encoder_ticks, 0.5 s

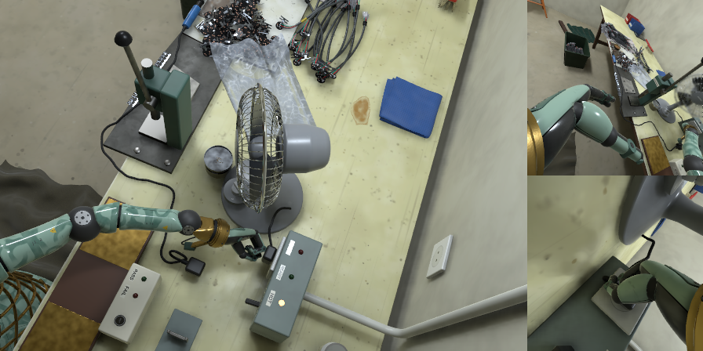R joints 79 28 -81 39 59 -18 -50, 361 -668 58, -45 -82 -35, 89 -40 -21, 0, tips 29 54 86, 17 35 53, 5 34 54. L joints 123 49 90 93 128 58 -96, 407 57 310, -20 -91 -35, -90 3 43, 81, tips 13 10 103, 18 -89 104, 3 -89 105. Torso joints 535. Camera 48 -668 1189, 42 6 -91, 37 -92 11
2950,2372,1131,2490,2717,1848,1479,0,29,54,86,17,35,53,5,34,54,3453,2609,3070,3111,3502,2707,959,81,13,10,103,18,-89,104,3,-89,105,535

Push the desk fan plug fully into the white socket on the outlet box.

2985,2319,1155,2580,2716,1862,1437,0,29,55,86,18,35,53,5,38,60,3453,2614,3071,3112,3504,2709,956,81,13,10,103,18,-89,104,3,-89,105,535
